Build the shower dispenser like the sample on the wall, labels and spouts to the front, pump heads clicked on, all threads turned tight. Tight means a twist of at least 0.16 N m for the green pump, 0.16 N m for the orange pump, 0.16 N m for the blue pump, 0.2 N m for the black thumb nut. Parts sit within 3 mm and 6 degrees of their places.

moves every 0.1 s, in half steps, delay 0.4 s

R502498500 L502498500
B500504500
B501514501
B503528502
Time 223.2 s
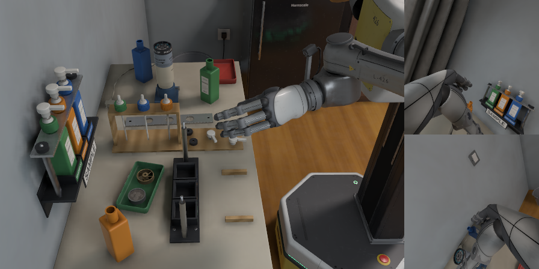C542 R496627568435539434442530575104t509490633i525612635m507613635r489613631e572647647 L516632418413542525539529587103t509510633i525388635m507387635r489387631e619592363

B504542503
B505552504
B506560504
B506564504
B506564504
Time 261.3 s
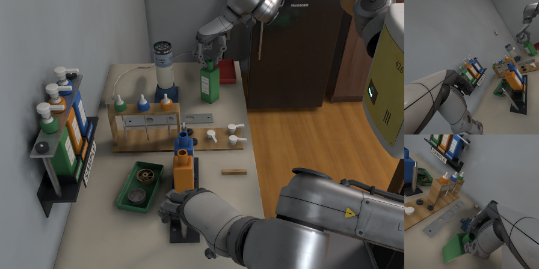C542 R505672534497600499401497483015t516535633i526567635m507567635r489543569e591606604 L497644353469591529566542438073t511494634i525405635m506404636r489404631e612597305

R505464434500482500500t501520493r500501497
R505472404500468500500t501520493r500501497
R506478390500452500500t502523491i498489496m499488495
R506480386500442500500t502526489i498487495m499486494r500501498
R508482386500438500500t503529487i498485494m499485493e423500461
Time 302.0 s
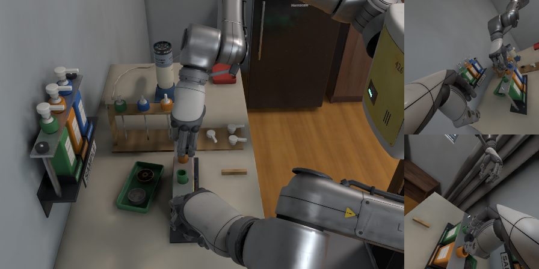C542 R491660416485599500486498401017t516534634i526567635m506568635r489547560e526597525 L497644353469591529566542438029t515472634i525427635m507427635r489457572e612597305

R497514460t500511497
Rt500511497
R500500500t500509497i499497499m500494498
Rt499507498i499498499m500495498
Rt499507498
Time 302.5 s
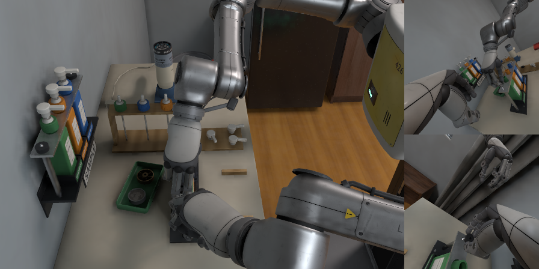C542 R489665395485599500486498401017t516534634i526567635m507568635r489547561e524601504 L497644353469591529566542438029t515472634i525427635m507427635r489457572e612597305

Rt499508498
R504500502t499508498
R504508504t499508498
R504520504t499508498
R504522502t499508498
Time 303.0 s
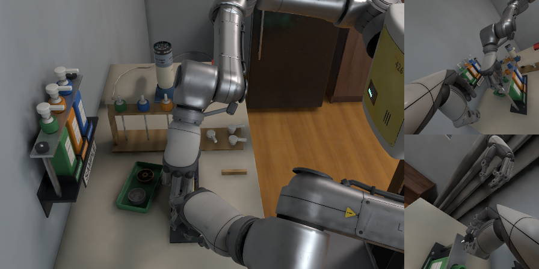C542 R489666394485599500485497401018t516533634i525567635m507568635r489547561e524602503 L497644353469591529566542438029t515472634i525427635m507427635r489457572e612597305

R502512502t499508498
Rt499508498
Rt499508498
Rt499508498
Rt499508498
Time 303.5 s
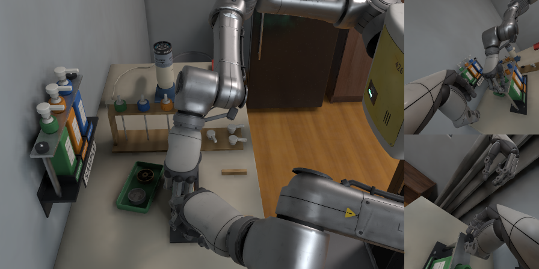C542 R489670394485599500486497401018t516533634i525567635m507568635r489547561e524604503 L497644353469591529566542438029t515472634i525427635m507427635r489457572e612597305

Rt499508498
R502496504t499508498
Rt499508498
Rt499507498
Rt499508498m500494498
Rt499508498
Rt499506498m500496498
Rt500502500i500499500m500498500
Rt500499500i500501500m499500500
Rm500501500
Rt500499500i500501500
Rt500499500i500501500m500501500
Rt500497500i500503500m500503500
Rt499495500i500506500m500505499r500499503
Rr500499506
Rr500499506
Rr500499505
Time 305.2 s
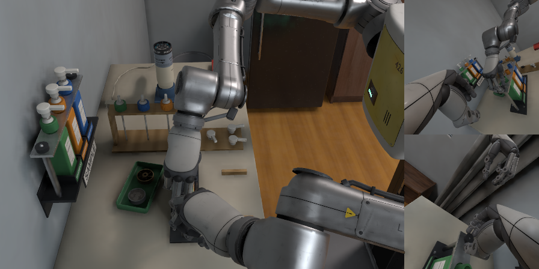C542 R489669395485599500485497401022t515531634i526569635m507571636r489547561e524604504 L497644353469591529566542438029t515472634i525427635m507427635r489457572e612597305

R504498502t500499500r500498504
R504494502r500498504
R504476502
R504458506
R514458526500506500500
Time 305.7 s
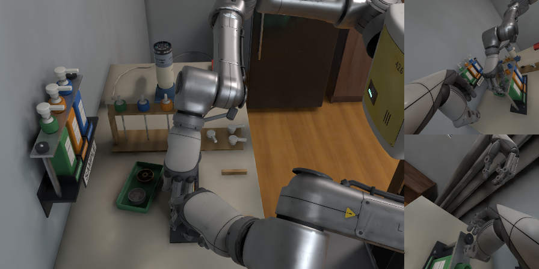C542 R489669395485599500485497401032t515527634i526575635m507575635r489545568e524604504 L497644353469591529566542438029t515472634i525427635m507427635r489457572e612597305

R523468550500518498500e505466544
R529484570498536496500
R533494578498552494500
R535502580498560494500
R533506576498562494500
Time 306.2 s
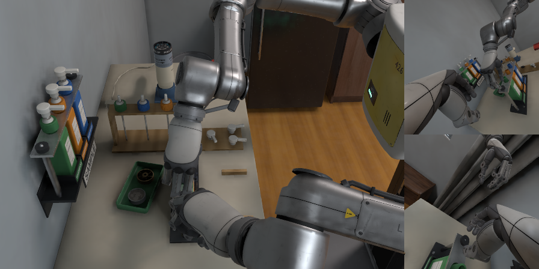C542 R491663398485599500482497402033t515526634i526575635m507576635r489543571e525598509 L497644353469591529566542438029t515472634i525427635m507427635r489457572e612597305

R531510576498564494500
R529512576496564494500
R529514578496562496500
R527516580496562496500e506498526
R523520580496562496500e504502522
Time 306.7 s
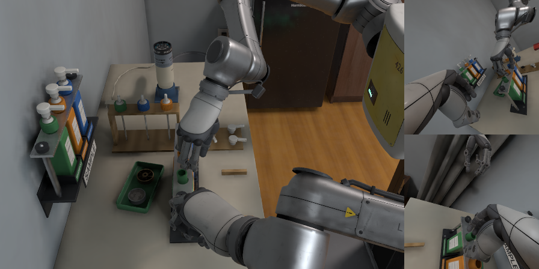C542 R499662417490599504439497421033t515526634i526575635m507576635r489543571e526596525 L497644353469591529566542438029t515472634i525427635m507427635r489457572e612597305

R519522580498562496500e502506518
R517526580498562496500e502510514
R513528580496564498500
R507530580496564500500
R501534580496562500500
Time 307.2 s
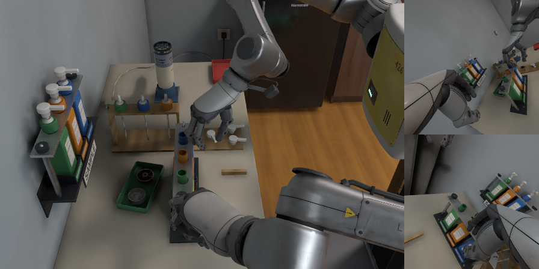C542 R505666437495600502406496466033t515526634i526575635m507576635r489543571e527598534 L497644353469591529566542438029t515472634i525427635m507427635r489457572e612596305

R495538578496562500500
R489540576496564500500e498526512
R481540574498564502500e498524508
R475542570498562502500e496530508
R469544568498562502500e496536508
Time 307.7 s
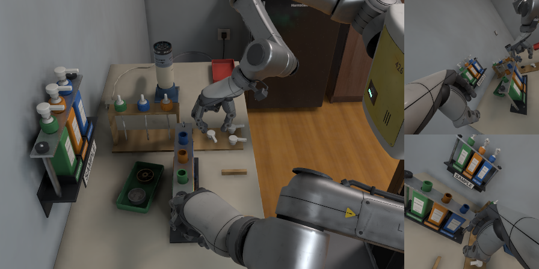C542 R507675459496600498403497526033t515526634i526575635m507576635r489543571e528603540 L497644353469591529566542438029t515472634i525427635m507427635r489457572e612597305

R463542563496562504500e496540504
R455546561498560504500e496540502
R449544559498554504500
R453540549500536502500
R463528537500518502500
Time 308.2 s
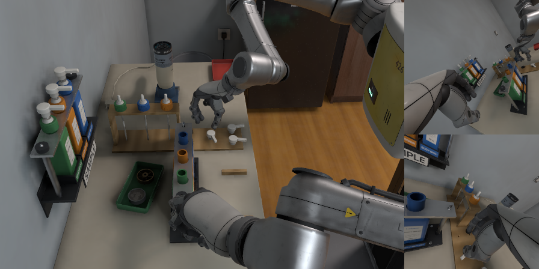C542 R500685475493600497428497569033t515526634i526575635m507576635r489543571e527611544 L497644353469591529566542438029t515472634i525427635m507427635r489457572e612596305

R480514522500506502500
hold
R502500502
hold
hold
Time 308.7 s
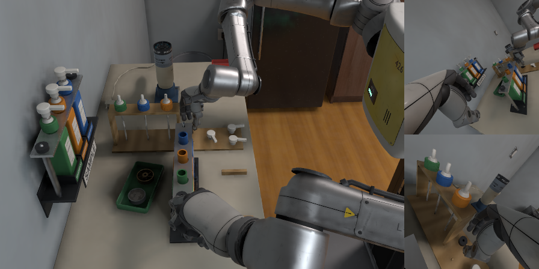C542 R488695487490600498455497589033t515526634i526575635m507576635r489543571e528618546 L497644353469591529566542438029t515472634i525427635m507427635r489457572e612596305

hold
hold
R502498500
hold
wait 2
R502518502
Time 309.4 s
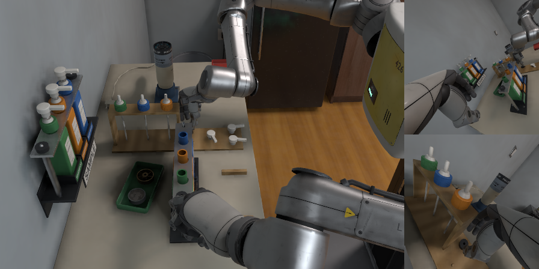C542 R488695487490599498455497589033t515526634i526575635m507576635r489543571e527618546 L497644353469591529566542438029t515472634i525427635m507427635r489457572e612596305

R502536500498502502500
R502544502
R502536502
R502520502
hold
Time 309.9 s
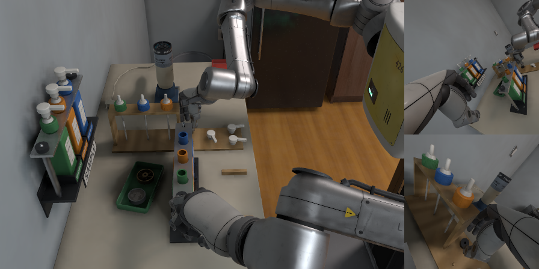C542 R488699487490599498456497590033t515526634i526575635m507576635r489543571e527621545 L497644353469591529566542438029t515472634i525427635m507427635r489457572e612596305

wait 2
Rt500502500i500499500m500499500
Rt501505500i500496500m500495500
Rt501505500i500492500m500492500
Rt501505500i500496500m500495500
Rt501504500i500496500m500495500
Rt500500499i500501500m500499500
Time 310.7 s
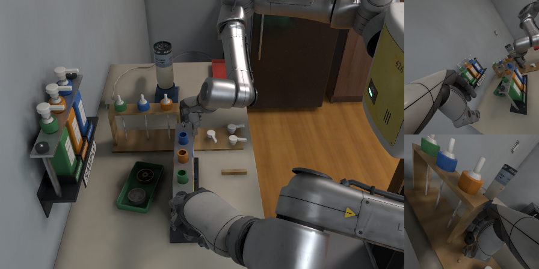C542 R488704487489599498456497590031t515527634i526574635m507575635r489543571e527624545 L497644353469591529566542438029t515472634i525427635m507427635r489457572e612596305

Rt500503499i500498500m500498499r500500499
R502500502t500508498i499496499m500496498r500500497
R502496502t501511498i499495499m500495498e498492496 L502498504
R502476502t500510498r500500497 L500504512498496500500
R502454504500496500500t500508498m499495498r500500497 L498508522498490498500
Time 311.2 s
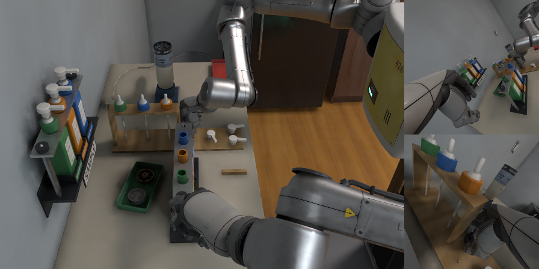C542 R488703487489599498456497590021t515531634i526569635m507569636r489543571e527624545 L497644353469591529566542438029t515472634i525427635m507427635r489457572e612596305

R506444510500480500500t500506498i500497499r500500497 L498508528496484496500
R508444518500462500500t500506498r500500497 L498508528496478496500
R510452524500448500500t500507498m500495499r500501497 L500506528496472496500
R510462526500440500500t500509498i499497499r500501497e539464571 L500506528496472496500
R510470524500436500500t500510497i499496499e545468575 L500506530496472496500
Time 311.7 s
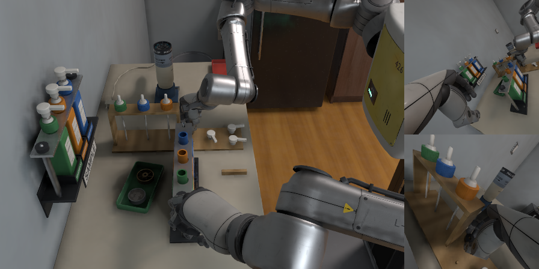C542 R488698487489599497454497589018t516533634i525567635m507568635r489543566e528618548 L496646356469591527569541440029t515472634i525427635m507427635r489457572e612597305

R508470522500436500500t500510498m500494498r500501498e551472577 L498508528496470494500
R510470520498436498500t500510498e555478573 L496508526498470494500
R510470520498436500500t500510498r500501499e559480571 L496506526498470496500
R510470518498436500500t500510497r500502499 L496506524498470496500
R510468514498436500500t500510497 L498506526498472494500
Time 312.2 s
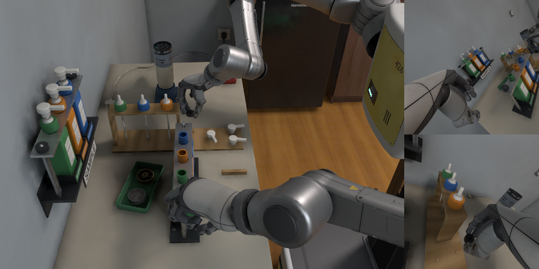C542 R490687492492599493417497556018t516533634i525567635m506568635r489544562e538609566 L496648362469594516583535457029t515472634i525427635m507427635r489457572e610598304

R508466508498436500500t500510497 L496506524498472494500
R506468500498436500500t500510497 L496506524498470494500
R504470492498436500500t500510497e532468518 L496506524498470494500
R502470486498436500500t499510497 L496508524498472494500
R500472480498436498500t499510497 L498508524498472492500
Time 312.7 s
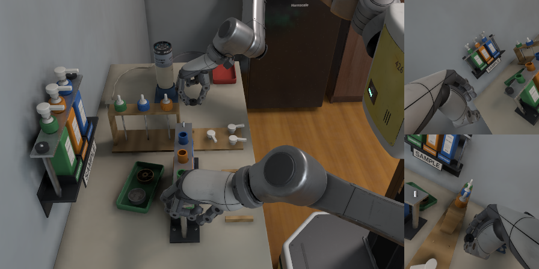C542 R493680496497599490400497502018t516533634i525567635m507568635r489547560e553604582 L494650368472596507594529480029t515472634i525427635m507427635r489457572e602602305

R500476476498436498500t499510497 L498508524500472492500
R496480470498436500500t499510497 L496508524500472492500e438510521
R494482470500436500500t499510497 L496510522500470492500e436504527
R494482468500436500500t499510498 L496506522500470494500e436506529
R496482466500436500500t499510498 L496506524500472494500
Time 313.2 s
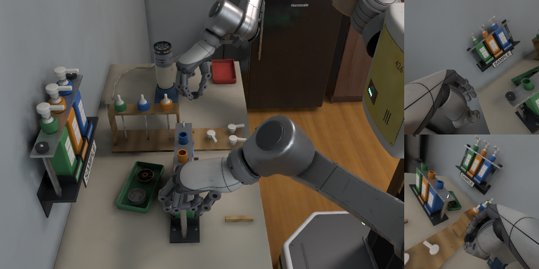C542 R493673493504599490415498447018t516533634i525567635m507568635r489547560e558594583 L493653373477597499597523505029t515472634i525427635m507427635r489457572e588606308

R498486464500434500500t499510497 L496508524502472492500
R498490466500434500500t499510497 L496508524502472492500
R498490466500434500500t499510497 L496508524502472492500
R499490464500434498500t499510497m500493497 L498508522502472494500
R496490464500436498500t499510497e443542435 L498508522502470494500
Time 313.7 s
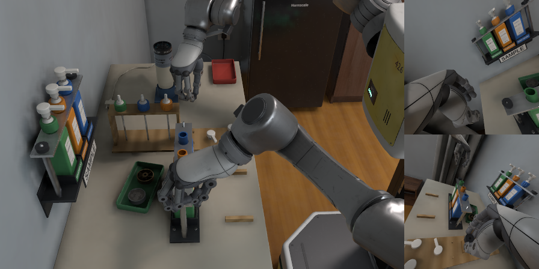C542 R492669485508599493457498410018t516533634i525567635m507568635r489547560e550591573 L492655379484599495594517530029t515472634i525427635m507427635r489457572e573608315

R496492464500436500500t499510497e443536425 L498508522504470494500
R495494464500436500500t499510497e447534419 L496506522504472494500
R494496464500436500500t498510497e447532409 L496506522504472494500
R495496464500436500500t498510497e453526403 L496508520504472494500e461490539
R494496464502436500500t498510497e457524397 L498508522504472494500e467476540
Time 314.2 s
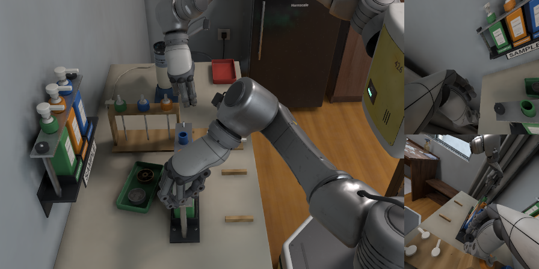C542 R490666476511599499514497401018t516533634i525566635m507568635r489547560e537603560 L491658384492600495583510554029t515472634i525427635m507427635r489457572e560610323

R495496462502436500500t498510497e464522389 L498506522504472496500e467470544
R495498460502440500500t498510497e470518388 L498508524504474496500e471474540
R495500458502452502500t498510497e479514396 L498510524504482496500e474480536
R495500460502468502500t498510498m500494498e487510412 L498508524502488498500e478488530
R496500474t498510498 L500502516e486494520
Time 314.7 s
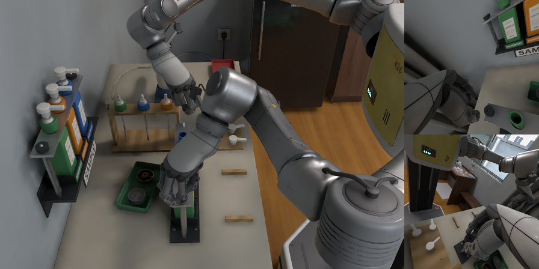C542 R488665466510599505566497425018t516533634i525566635m507567635r489547560e526609537 L489661390498600498567503574029t515472634i525427635m507427635r489457572e551606333

R500498492500496500500t498510497
Rt498511497 L502498504
R504498504500500502500t498507498i500498500m500495498
Rt497507498
Rt497507498 L502498500
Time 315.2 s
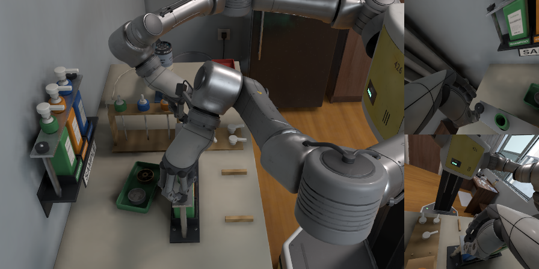C542 R487666457508599508586497449018t516533634i525566635m507568635r489547560e523610520 L488663395500600500558500582029t515472634i525427635m507427635r489457572e547602338

Rt497507498
Rt498507498
R502500502t498507498 L504504502e498496504
Rt498507498 L504518502e498490506
R504508502t498507498 L504526500e496496506
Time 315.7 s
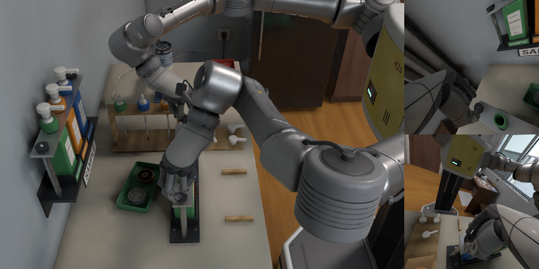C542 R487666457508599508586498449018t516532634i526566635m507568635r489547560e523610521 L488663395500600500558500582029t515472634i525427635m507427635r489457572e547602338

R504520502t498507498 L504530500e494508504
R504522502t498507498 L502522500
R502514502t498508498 L502510502
Rt498508498
Rt498508498i499497499
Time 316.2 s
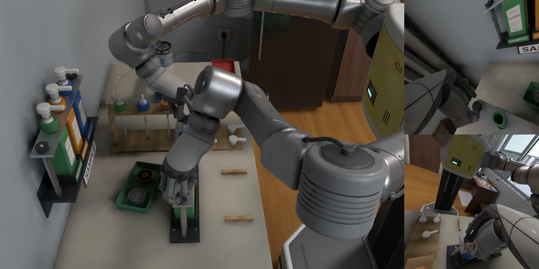C542 R487667457508599508586498449018t516532634i526566635m507568635r489547560e523611521 L489667395500600500558500582029t515472634i525427635m507427635r489457572e547601339

Rt498508498m499494498 L502498502
Rt498508498
Rt498507498m500495498
Rt499502500i500499500m500498500 L502498502500498500500
R502496502500496500500t500499500i500501500m501500500 L502496502500496500500
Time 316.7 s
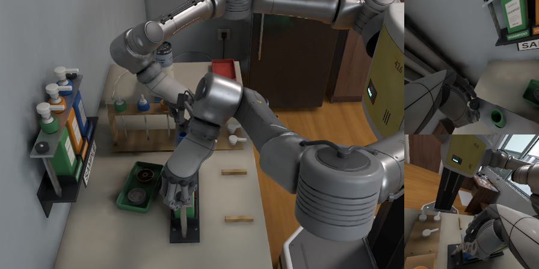C542 R487670457508599508586497449018t516533634i526567636m507568635r489547560e522612521 L489670395500600500558500582029t515472634i525427635m507427635r489457572e546602339

R502496502498490502500m500501500 L502496502500488500500
R504496502496482504500t500499500i500501500 L502496502500480500500
R504498502494476504500t500499500i500501500m500501500 L502496502500472500500e486488524
R504498502494472504500t499497500i500503500m500503500 L502496502500468500500e486472532
R504498502494470506500t499497500m500504500 L500496502500466500500e485464538
R504498504494470506500i500504500r500499503 L500498504500466500500e483468542
R504500502492472504500r500499505 L502500502500468500500e485472538
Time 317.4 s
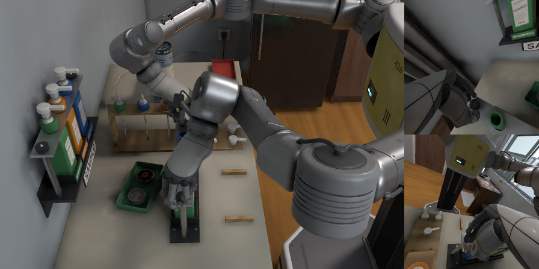C542 R487669457505600506590498457022t515531634i526569636m507570636r489547560e522613520 L489669395500600500549500587029t515472634i525427635m507427635r489457572e545601342

R502502502494476502500r500499506 L502500502500472500500e488474536
Rr500499506 L502498502500484500500
R504500502500496500500r500498505 L502498502
Rr500498504
hold
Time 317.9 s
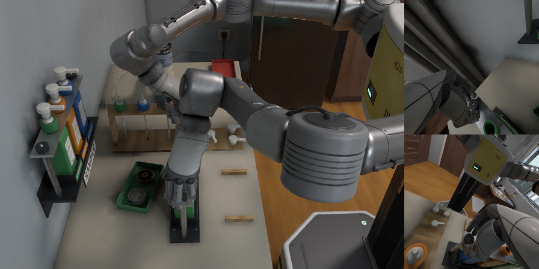C542 R487669457501600501598500481029t515528634i526573636m507574636r489546564e522614517 L488670395500600501521499598029t515472634i525427635m507427635r489457572e542593350

Rt500501500i500497499m500497499 Lt500499500i500501500m500501500
R502498502498502502500t501504500i500494499m500494499 L502496500498502500500t501496500i500504500m500505500
R504496500498504502500i500495500 L504496500498504500500
R504496502500508500500t501504500i500496500m500495500 L504496502498508500500t501496500i500504500m500505500
R502496502500516500500t501503500i500502500m500496500 L504498502500514500500t501497500i500504500m500504500
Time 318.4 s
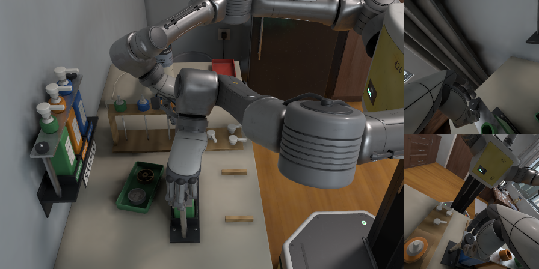C542 R487670457500600500599500485027t515529634i526572635m507572635r489543571e522614517 L488670395500600501517499599028t515471634i525428635m507427635r489457572e542592351

R502498502500532500500t500503499i499499499m500499499 L502498500500532500500t500501500i501500500m499500500
R504498502500550500500t501509498i499495499m499497498r500500498e505498544 L502498500500552500500t500495499i500502499m500502499r500500498
R504500504500576500500t501514496i499492498m499494497r500500497 L504498502500576500500t501488497i499505498m500504498r500500497
R504498504498598502500t501515496r500500497e519484596 L504498502500596500500t501485496i499506498m500506497r500500497e547506433
R504498504498608502500t501515496i499493498m500493498r500500497 L504498500502606500500t501486496m500507497r500500497
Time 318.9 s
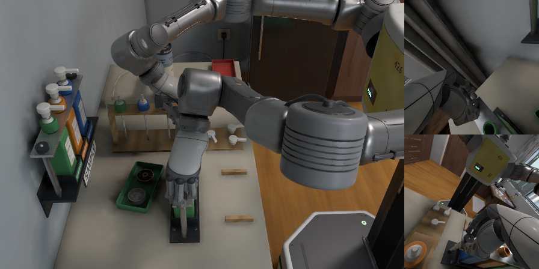C542 R487669457500600500596500472020t515532634i526569635m507568636r489543571e522614521 L488670394500600500529500596020t515469634i526432636m507432635r489457572e543592349

R504498504498608500500t501515495r500500497e535462598 L504498500502608502500t501486496i499506498m500508497r500500497e569514419
R504498502498610500500t501515495r500500497 L504498500502610502500t501487496r500500497
R504498502498608502500t501515495r500501497e541428563 L504498498502608500500t501487496r500499497
R506498502498594502500t501514496r500501497 L504498498502596500500t501487496r500499497
R504498502498580502500t501515496r500501497e532410502 L502498498502580502500t500487496r500499497e540498471
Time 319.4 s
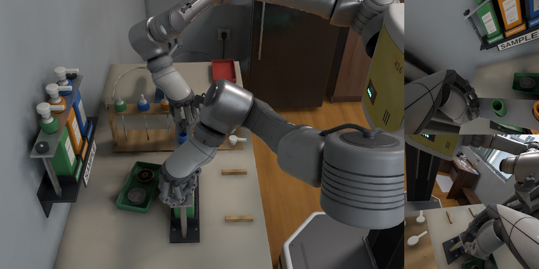C542 R487670457500600501545501411018t516533634i526567635m507567635r489543566e528607544 L489670395501600499590500544017t516466634i526433635m507433635r489457567e556593332

R504498500498574502500t501515496e530392470 L502498500502572502500t500488496i499507498r500499497
R506498502498568502500t501515496r500501498 L502498500502568500500t500488496
R508498500498560500500t501515496m500495498e508474494 L502498498502562498500t500488496r500499498e504472508
R506500500498558500500t501515496r500502499 L502498500502558500500t500488497r500499499
R504500500498560502500t501515495 L502498500500560500500t500488497r500499499
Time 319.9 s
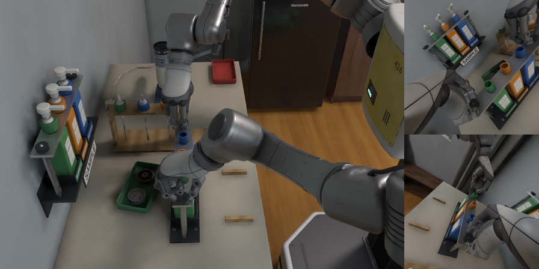C542 R486670458500600501466501406017t516533634i526567635m507566635r489545562e537585550 L489670394500600499594500465017t516466633i526433635m507433635r489455562e569594321

R506498498500564502500t500514495 L500498498500564500500t500488496e480516508
R504498498500568502500t500514496i499492498 L500498500500568500500t500487496e472556498
R502498496500574500500t500513496m499493497 L502498498500574498500t500487496e464572500
R502498496500588500500t500513496 L502498498500588498500t500487496
R502498496502602500500t500514496e473488412 L502498500500602498500t500488496
